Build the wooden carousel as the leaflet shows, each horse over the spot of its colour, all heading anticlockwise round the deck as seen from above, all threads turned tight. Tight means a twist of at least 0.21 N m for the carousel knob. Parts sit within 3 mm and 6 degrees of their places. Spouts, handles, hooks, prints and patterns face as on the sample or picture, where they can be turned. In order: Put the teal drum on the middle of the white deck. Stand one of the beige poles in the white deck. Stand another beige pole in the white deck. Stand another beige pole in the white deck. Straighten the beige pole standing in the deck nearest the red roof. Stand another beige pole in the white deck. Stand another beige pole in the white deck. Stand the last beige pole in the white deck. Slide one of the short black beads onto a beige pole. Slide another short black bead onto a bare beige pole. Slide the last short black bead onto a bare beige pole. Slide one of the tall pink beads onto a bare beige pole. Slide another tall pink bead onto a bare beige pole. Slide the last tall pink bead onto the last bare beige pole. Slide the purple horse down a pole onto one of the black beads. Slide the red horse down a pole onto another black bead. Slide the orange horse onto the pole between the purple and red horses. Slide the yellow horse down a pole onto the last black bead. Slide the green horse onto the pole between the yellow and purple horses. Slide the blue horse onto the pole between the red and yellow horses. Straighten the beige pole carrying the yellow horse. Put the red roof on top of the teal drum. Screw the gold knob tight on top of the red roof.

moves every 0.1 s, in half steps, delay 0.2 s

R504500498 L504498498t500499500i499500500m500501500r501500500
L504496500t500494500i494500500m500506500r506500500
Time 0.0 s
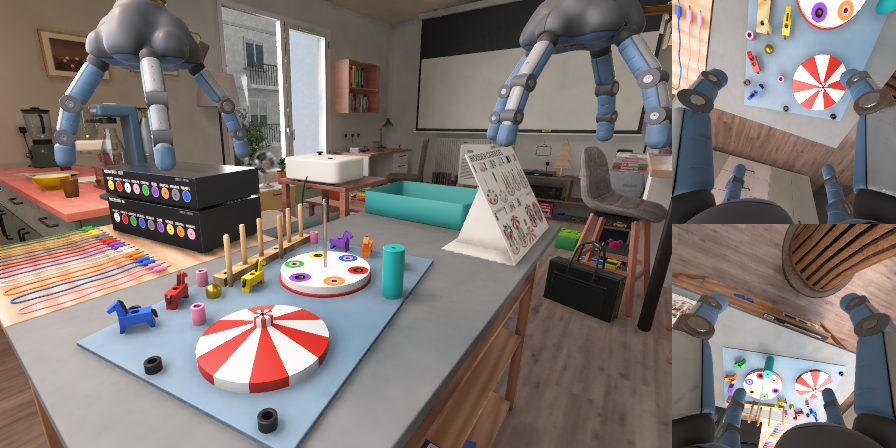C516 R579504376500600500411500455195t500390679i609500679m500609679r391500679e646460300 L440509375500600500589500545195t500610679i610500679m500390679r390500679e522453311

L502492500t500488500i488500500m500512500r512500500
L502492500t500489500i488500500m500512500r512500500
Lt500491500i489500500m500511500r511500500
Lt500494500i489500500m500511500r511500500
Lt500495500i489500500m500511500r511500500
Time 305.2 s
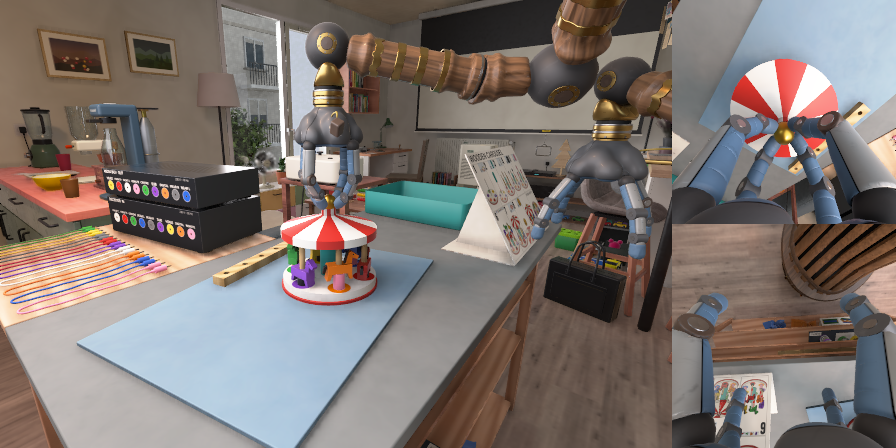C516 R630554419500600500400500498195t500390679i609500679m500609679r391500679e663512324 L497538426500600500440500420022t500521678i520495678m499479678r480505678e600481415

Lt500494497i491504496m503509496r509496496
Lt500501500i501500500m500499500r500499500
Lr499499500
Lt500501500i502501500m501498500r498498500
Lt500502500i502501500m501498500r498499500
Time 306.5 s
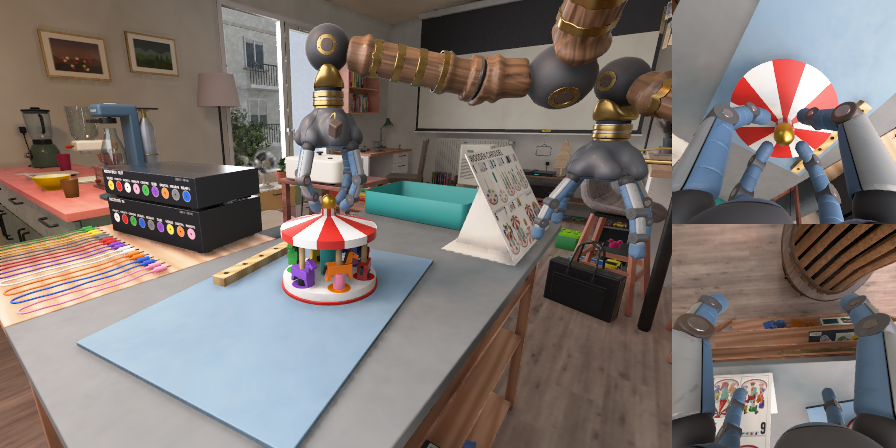C516 R630554419500600500400500498195t500390679i609500679m500609679r391500679e663512324 L497539426500600500438500421058t500539679i539499678m499462679r462501678e600481415

L502470498e499474524
L502450498e502444548
L500434496e500422562
L483434487e480438553
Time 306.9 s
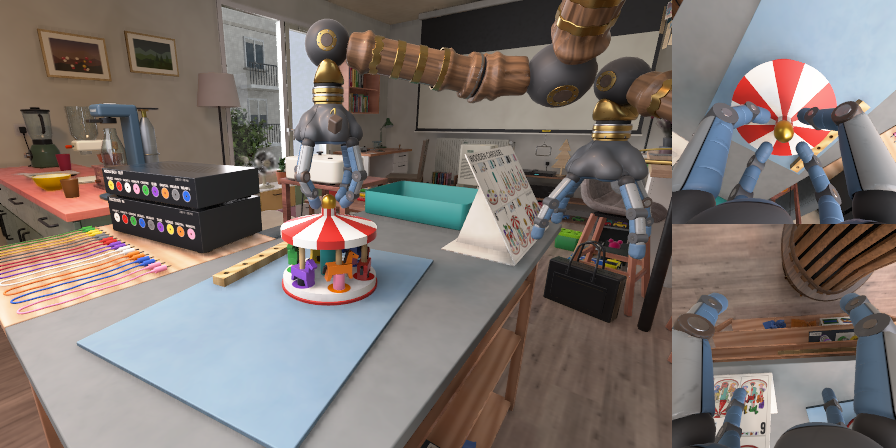C516 R630554419500600500400500498195t500390679i609500679m500609679r391500679e663512324 L497536426500600500439500421059t500540679i539500678m499461679r461500678e600479417

L465444473e458454542
L449460462e442454542
L438472458e429468533
L434480456e425490517
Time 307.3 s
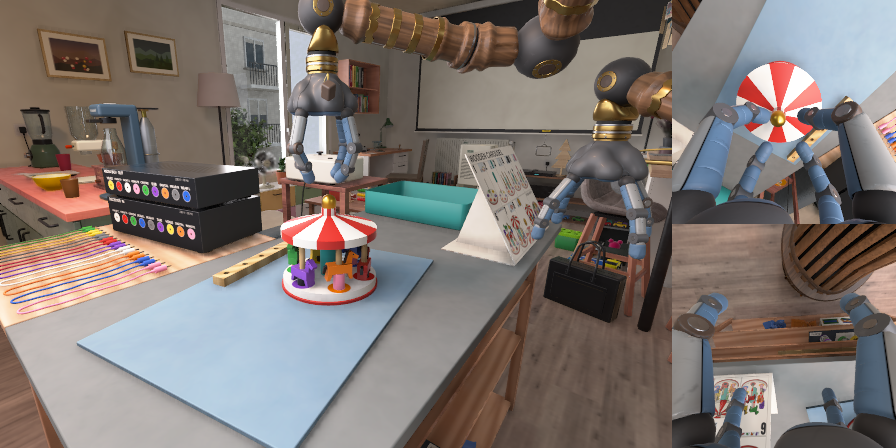C516 R630554419500600500400500498195t500390679i609500679m500609679r391500679e663512324 L493523423500600500439500421059t500540679i540500678m499461679r461500678e596466428

L438480458
L453484466
L467488473
L483492485
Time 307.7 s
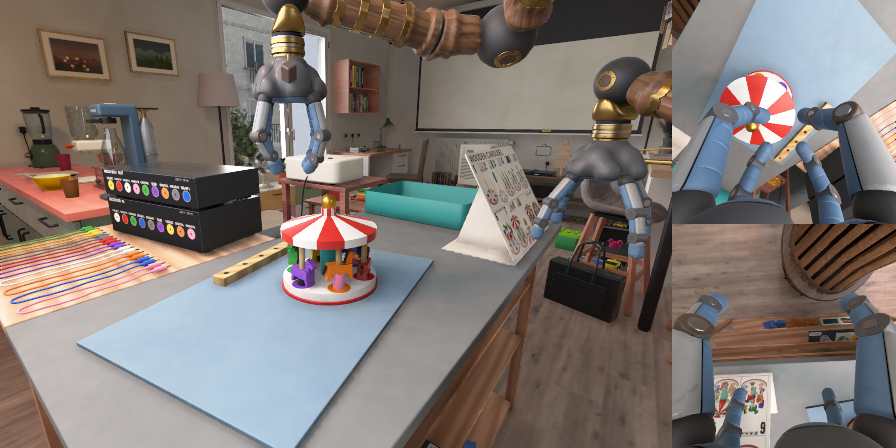C516 R630554419500600500400500498195t500390679i609500679m500609679r391500679e663512324 L480518415500600500439500421059t500540679i540500678m499461679r461500678e580461433

hold
L502498498
hold
hold
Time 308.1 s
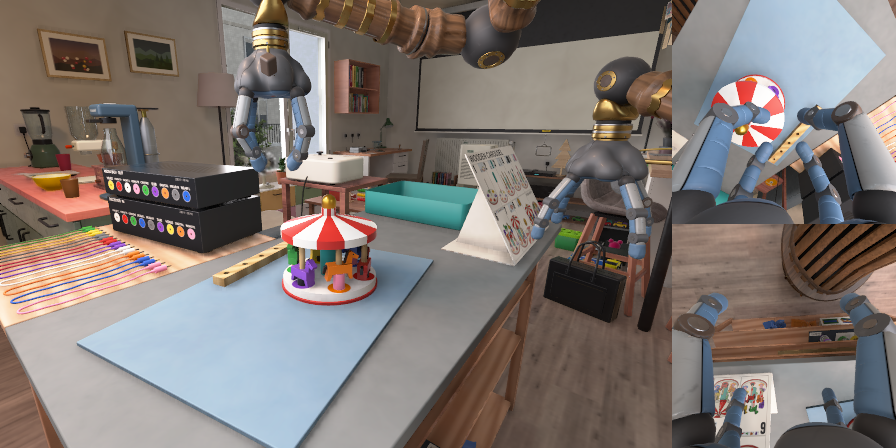C516 R630554419500600500400500498195t500390679i609500679m500609679r391500679e663512324 L473516411500600500438500421059t500540679i540500678m499461679r461500678e574462433

hold
hold
hold
hold
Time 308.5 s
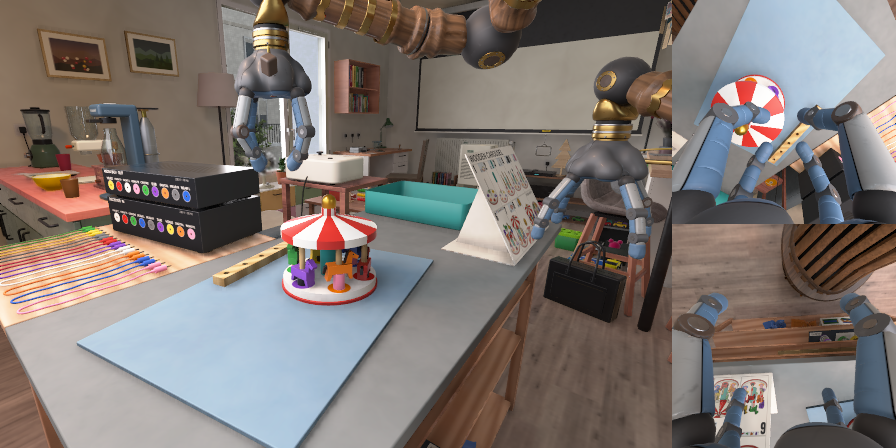C516 R630554419500600500400500498195t500390679i609500679m500609679r391500679e663512324 L473516411500600500439500421059t500540679i540500678m499461679r461500678e574462433

hold
hold
hold
hold
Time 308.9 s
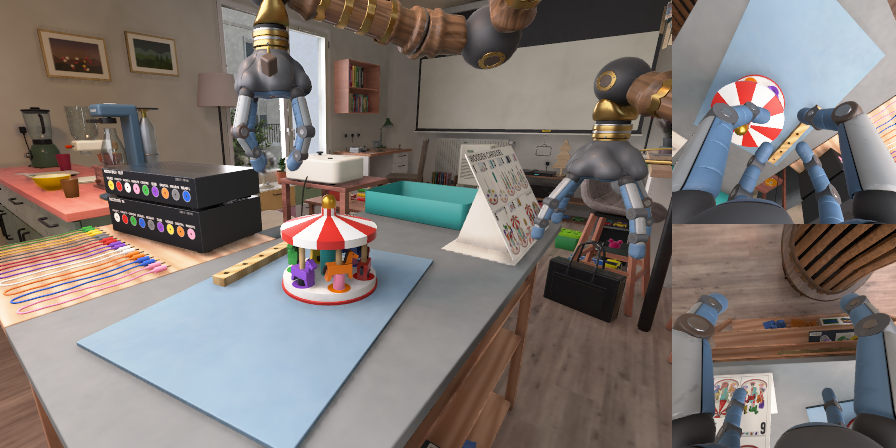C516 R630554419500600500400500498195t500390679i609500679m500609679r391500679e663512324 L473516411500600500439500421059t500540679i540500678m499461679r461500678e574462433

done
